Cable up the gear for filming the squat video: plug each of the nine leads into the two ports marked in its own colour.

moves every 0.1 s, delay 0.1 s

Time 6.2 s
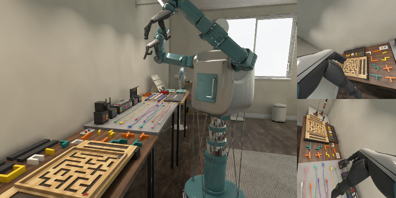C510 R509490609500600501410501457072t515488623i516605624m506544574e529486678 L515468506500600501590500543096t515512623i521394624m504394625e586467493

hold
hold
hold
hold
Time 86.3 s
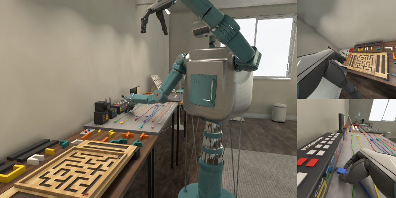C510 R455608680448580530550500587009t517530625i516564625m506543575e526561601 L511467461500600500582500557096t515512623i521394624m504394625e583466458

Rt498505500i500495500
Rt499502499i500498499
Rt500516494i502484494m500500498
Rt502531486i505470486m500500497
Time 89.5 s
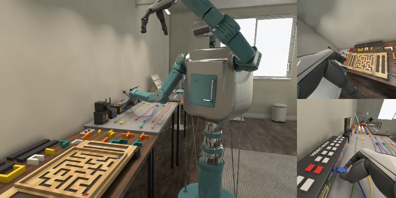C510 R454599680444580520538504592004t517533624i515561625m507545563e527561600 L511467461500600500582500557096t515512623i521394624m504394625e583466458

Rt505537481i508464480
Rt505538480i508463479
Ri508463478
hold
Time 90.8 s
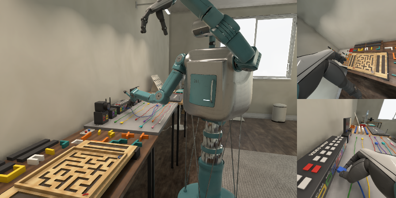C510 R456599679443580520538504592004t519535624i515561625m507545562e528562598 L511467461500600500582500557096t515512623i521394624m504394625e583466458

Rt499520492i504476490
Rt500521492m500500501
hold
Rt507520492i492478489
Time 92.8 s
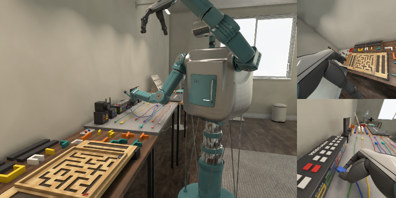C510 R456599679443580520538504592006t519532624i515561625m507546562e528562598 L511467461500600500582500557096t515512623i521394624m504394625e583466458

Ri501491498
R501500500501498499500i501492498
R501500500502496499500
R501500501503492498500
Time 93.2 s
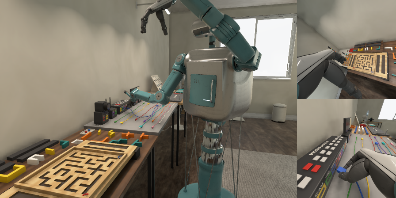C510 R456599679443580519535502594006t519532624i515562625m507546562e529563598 L511467461500600500582500557096t515512623i521394624m504394625e583466458

R502500502505488496500
R502500502507487495500t499508498
R502500501507487496500
R501500500505489497500
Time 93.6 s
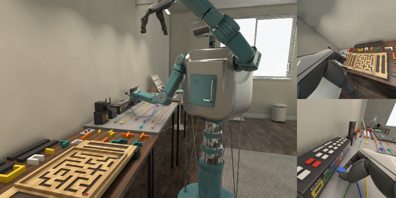C510 R457600680445582516518493598007t518532625i515562625m507546562e535566601 L511467461500600500582500557096t515512623i521394624m504394625e583466458

R501500500504492498500
hold
hold
hold
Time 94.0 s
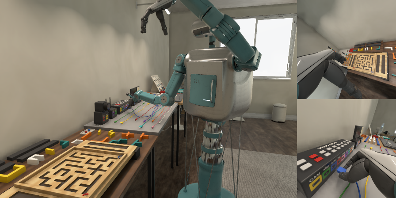C510 R457600680446583515511489599007t518532625i515562625m507546562e538567603 L511467461500600500582500557096t515512623i521394624m504394625e583466458

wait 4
R499500501498501500500
R497500502496502500500
R495499502495503500500
R494499502496503501500
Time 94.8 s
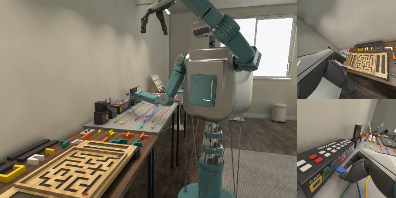C510 R456599680446583513513494599007t518532625i515562625m507546562e535566603 L511467461500600500582500557096t515512623i521394624m504394625e583466458

R494500502498502501500
R495500502499501500500t498508498
R496500502
R497500501t500509498i502490497
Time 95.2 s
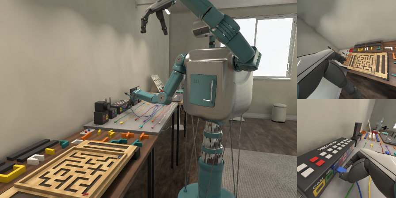C510 R454599681446583512515496599007t516532624i515562625m507546562e533565604 L511467461500600500582500557096t515512623i521394624m504394625e583466458

Rt502511497i502489496
Rt503513496i502487495
Rt503514495i502485495
Rt503516495i503484495
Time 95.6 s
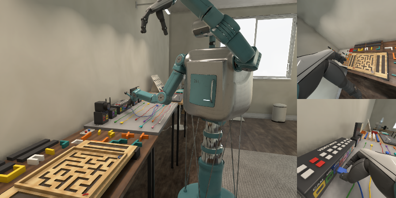C510 R454599681446583512516496599006t515532624i515561625m507546562e533565604 L511467461500600500582500557096t515512623i521394624m504394625e583466458

Rt503518494i503482494
hold
hold
R498500499500502500500
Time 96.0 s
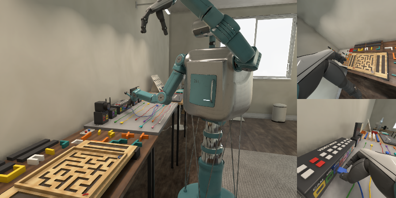C510 R454599681446583512516496599006t515533624i515561625m507546562e533565604 L511467461500600500582500557096t515512623i521394624m504394625e583466458

R498500499499503499500
R499500499498505499500
R499500499498506499500
R498500500499505499500
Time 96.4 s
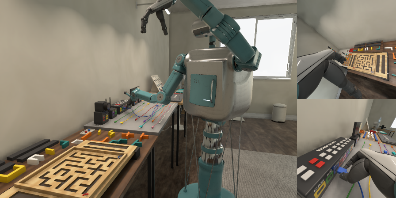C510 R454599681447584514521497598006t515533624i515561625m507546562e530563603 L511467461500600500582500557096t515512623i521394624m504394625e583466458

R497500501499503499500
R496500501
R496500501500501500500t505517494
hold
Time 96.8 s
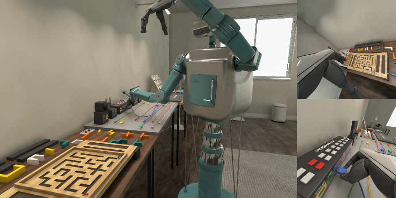C510 R453599681449585515525498597005t514533624i515561625m507546562e528562603 L511467461500600500582500557096t515512623i521394624m504394625e583466458

hold
hold
hold
hold
R498500500t507517494
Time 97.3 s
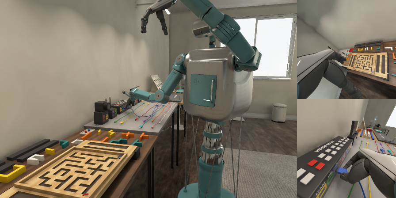C510 R453599681449585515526498597005t514533624i515561625m507546562e528562603 L511467461500600500582500557096t515512623i521394624m504394625e583466458

R499500499
R502501499
R504500499
R504500499
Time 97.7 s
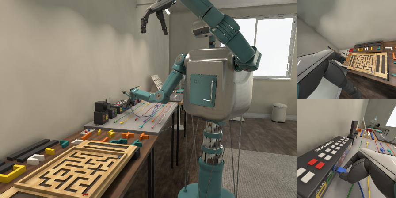C510 R454599680449585515525498597006t518533624i515561625m507546562e529563602 L511467461500600500582500557096t515512623i521394624m504394625e583466458

R503500499t502514496i503485495
Rt499509498i501491497
Rt498507499i501492498
hold
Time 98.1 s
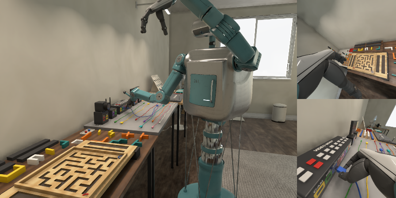C510 R455599680449585515525498597007t519532625i515561625m507546562e529563602 L511467461500600500582500557096t515512623i521394624m504394625e583466458

Rt499508498
hold
hold
hold
R501500500501498500500
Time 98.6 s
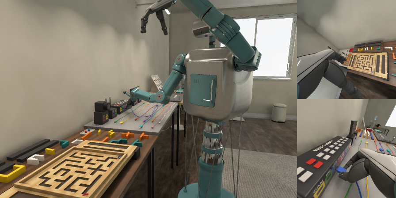C510 R455599680449585515525498597007t518532625i515561626m507546562e529563602 L511467461500600500582500557096t515512623i521394624m504394625e583466458

R501500500501496500500
R502501500502494501500
R502501500504493502500
R502500500504494502500
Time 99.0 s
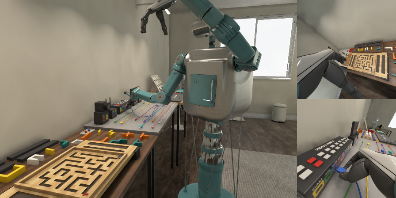C510 R456600680447584514519496598007t518532625i515561626m507546562e533565602 L511467461500600500582500557096t515512623i521394624m504394625e583466458

R501500500502495501500
hold
Rt498508498i501491497
hold
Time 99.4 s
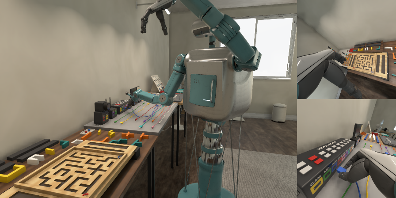C510 R456600680446583513513493599007t518532625i515561626m507546562e535566603 L511467461500600500582500557096t515512623i521394624m504394625e583466458

hold
hold
hold
hold
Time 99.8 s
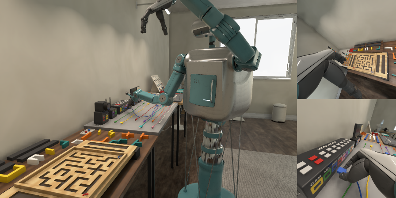C510 R456600680446583513514493599007t516532625i515561625m507546562e535566603 L511467461500600500582500557096t515512623i521394624m504394625e583466458

R499500500500501500500
R499500500500502499500
R498499500500503499500
R497499500499504499500
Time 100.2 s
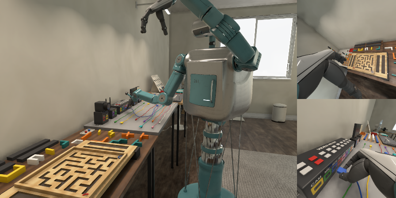C510 R455599680447583514516493598007t516532625i515561625m507546562e534566602 L511467461500600500582500557096t515512623i521394624m504394625e583466458

R497500501499504499500
R497500501
R497500501500501499500
R496500501
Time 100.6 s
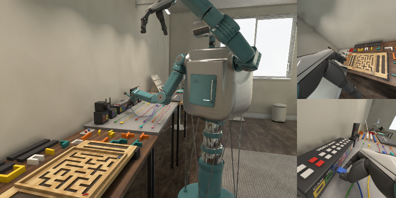C510 R454599681448584516520494598007t516532625i515561625m507546562e531564602 L511467461500600500582500557096t515512623i521394624m504394625e583466458

hold
R497500501t502509497
Rt503511497i502489497
Rt503513496i502488496
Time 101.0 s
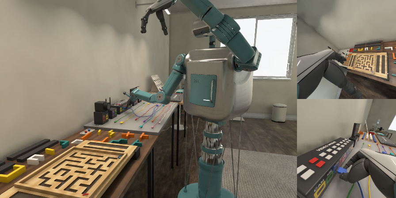C510 R454599681449584516520494598006t515532625i515561625m507546562e530564603 L511467461500600500582500557096t515512623i521394624m504394625e583466458

Rt503515495i502486495
Rt504516494i503484494
Rt504518494i503483494
hold
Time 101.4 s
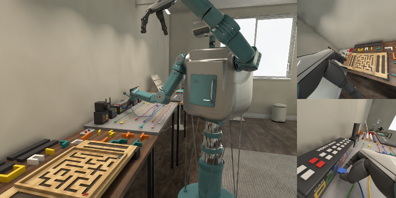C510 R454599681449584516520494598006t515533624i516561625m507546562e530564603 L511467461500600500582500557096t515512623i521394624m504394625e583466458

hold
R498500499500501501500
R498500498499503501500
R498500498499505501500
R498500498498506500500
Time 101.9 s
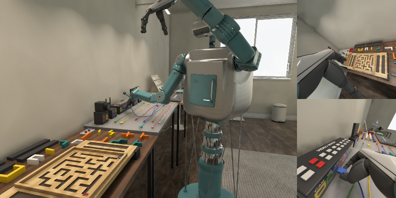C510 R454599681449584517523495597006t516533624i516561625m507546562e529563602 L511467461500600500582500557096t515512623i521394624m504394625e583466458

R498500498498506500500
R498500498498506501500
R498500498498506501500
R497500498499506501500
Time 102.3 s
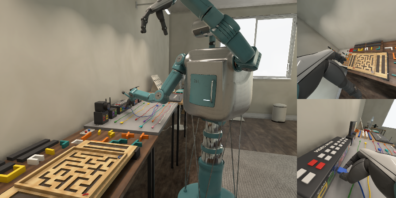C510 R453599680450584519531497595006t516533624i516561625m507546562e526561601 L511467461500600500582500557096t515512623i521394624m504394625e583466458

R496500499499505501500
R496499500499504501500
R497499500
hold
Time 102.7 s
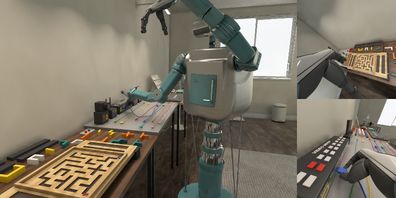C510 R453599680451584521538499592006t516533624i515561625m507546562e524560600 L511467461500600500582500557096t515512623i521394624m504394625e583466458

R498501500500500500500
hold
hold
hold
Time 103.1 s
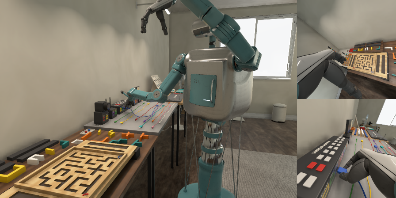C510 R453599680451584521538499592006t516533624i515561625m507546562e524560600 L511467461500600500582500557096t515512623i521394624m504394625e583466458

R497500501500499500500t506529487i506471486m500499502
R497500502500497500500t508543476i510459474
R496501503500496501500t508546473i510456471m500500501
R496501503500496501500t508545472i511456470
R494500503m500500499
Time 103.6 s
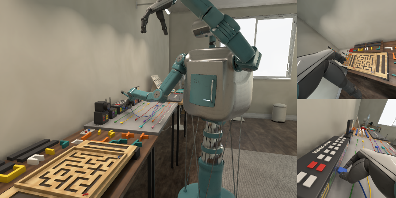C510 R453599680450585519534499594004t515535624i515561625m507545563e525560601 L511467461500600500582500557096t515512623i521394624m504394625e583466458

R493500503t509544473
R492500503i511454469
R491500502t511541475
R491501502500501501500
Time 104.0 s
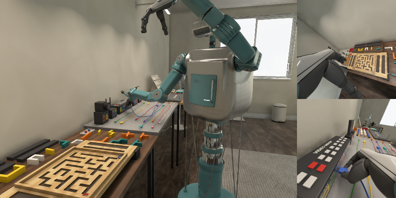C510 R452599681450585519534499594002t513537623i515563625m507545563e524560602 L511467461500600500582500557096t515512623i521394624m504394625e583466458

R491501501
hold
Rt511542474i511453470
hold
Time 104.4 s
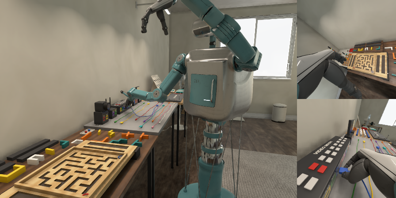C510 R452599681450585519535499594002t511538622i515564625m507545563e523559602 L512467461500600500582500557096t515512623i521394624m504394625e583466458

hold
Rt512539476i511451469
hold
hold
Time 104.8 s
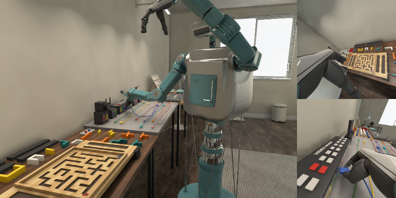C510 R451599681450585520535499593000t508541621i515566626m507545563e523559602 L511467461500600500582500557096t515512623i521394624m504394625e583466458

hold
R494501499500501500500
R494501498500502500500
R493502498500503501500t515537477i512449468
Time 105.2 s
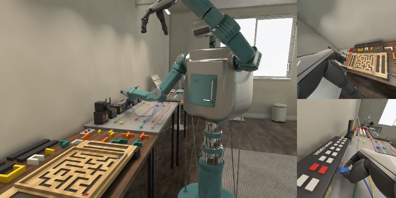C510 R451599681451585520537499593000t507541621i515566626m507545563e522559602 L511467461500600500582500557096t515512623i521394624m504394625e583466458

R493502497500504501500
R492502496500505501500
R491503496500506500500
R491503496500504500500t516534478i512448467
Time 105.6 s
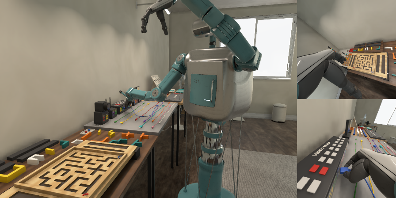C510 R451599681453585525545499589000t507543620i515568626m507545563e520557602 L511467461500600500582500557096t515512623i521394624m504394625e583466458

R492502497500503501500
Rt516532480
hold
hold
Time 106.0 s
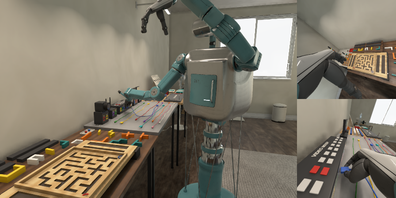C510 R450599680454584527549499587000t507544619i515569626m507545563e519556602 L511467461500600500582500557096t515512623i521394624m504394625e583466458

R494502498500498501500t516528484i511450473
R495502499500496501500t515526486i510452475
R498502499499494500500t515524487i509454477
R500502499499494500500t515523488i509455479
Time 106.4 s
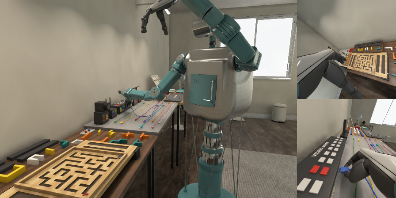C510 R451599680453584526546499589000t508543620i515569626m507545563e520557602 L511467461500600500582500557096t515512623i521394624m504394625e583466458

R501503499500494501500t514523489i509457480
R502502499500494501500i508459481
R502501500500494500500t511526488i508463483
R501501501500496500500t508526488i506468486
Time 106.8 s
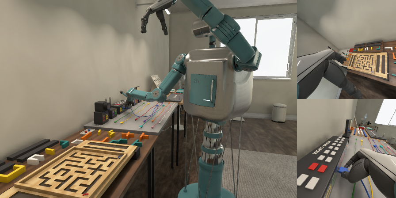C510 R452599680451584521538499593003t515536624i515563625m507545562e524560601 L511467461500600500582500557096t515512623i521394624m504394625e583466458

Rt505524490i505473489
Rt504521492i504476491
Rt504519493i504478492
Rt503518494i503480493
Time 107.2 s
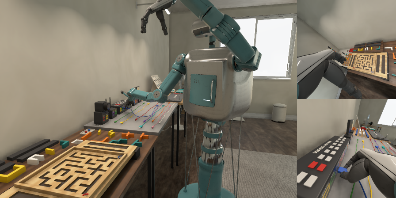C510 R453599680450584520536499593004t516535624i515562625m507545562e524560601 L511467461500600500582500557096t515512623i521394624m504394625e583466458

Rt503517494i503482494
Rt503516494
hold
Rt502518493
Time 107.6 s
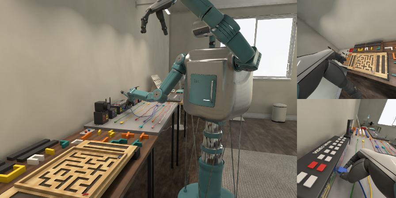C510 R453599680450584520536499593005t515534624i515562625m507545562e524560601 L511467461500600500582500557096t515512623i521394624m504394625e583466458

R498500500500501500500t502520493i503480493
R497500500500503500500t503522492i504478492
R496500500500503500500i504478491
R495500500500502500500t503521492
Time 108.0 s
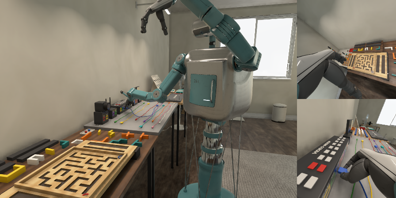C510 R452599680451585522540499592004t514535624i515562625m507545562e523559601 L511467461500600500582500557096t515512623i521394624m504394625e583466458

R495501500500502501500t504519493i504478492
Rt504520493
Rt505521492i504477491
hold
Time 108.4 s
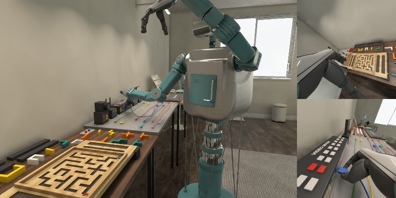C510 R452599680451584523541499591003t513535623i517563626m507545563e523559601 L511467461500600500582500557096t515512623i521394624m504394625e583466458

Rt504519493i502477491
hold
hold
Rt505518493i504479492
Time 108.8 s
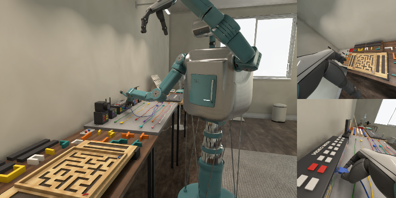C510 R452599680451584523541499591004t512535623i515563626m507545563e522559601 L511467461500600500582500557096t515512623i521394624m504394625e583466458

hold
R495501500500500500500
R495501499500501500500
R494500498500502501500t505520492i503477491
R493500499500502501500t505521492i504475490
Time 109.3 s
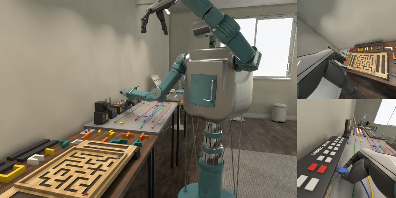C510 R452599680452584524543499590003t512536623i516563626m507545563e522558601 L511467461500600500582500557096t515512623i521394624m504394625e583466458

R492501499500502500500t505522491
R491501498500502500500
R492500498500502501500t507521492i497472488
R492500498t508523490i496469485
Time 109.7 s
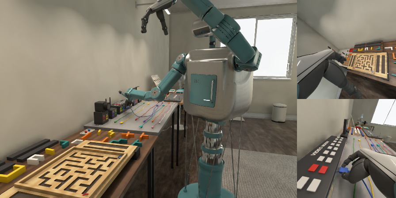C510 R451599680454585526547499588001t511538622i525563626m507545563e520557601 L511467461500600500582500557096t515512623i521394624m504394625e583466458

Rt510528487i499464481
Rt512526489i503467485
Rt512523490i504470487
Rt512521492i504473489
